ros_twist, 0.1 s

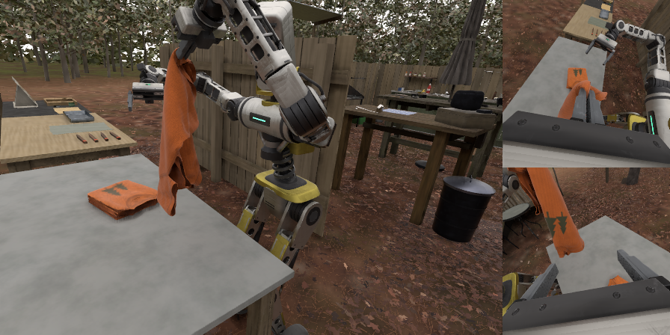R 421 -267 1177, 31 81 -50, 93 -36 0, 110. L 424 63 1362, 10 -80 -60, -99 -13 0, 4. Base. Camera 733 772 1347, -57 -74 -35, -80 60 6

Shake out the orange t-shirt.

right_twist: {linear: {x: 0.000, y: 0.000, z: 0.000}, angular: {x: 0.00, y: 0.00, z: 0.00}}
right_gripper: {position: 0.110}
left_twist: {linear: {x: -0.004, y: 0.004, z: 0.023}, angular: {x: -0.06, y: -0.07, z: 0.02}}
left_gripper: {position: 0.005}
cmd_vel: {linear: {x: 0.000, y: 0.000}, angular: {z: 0.00}}
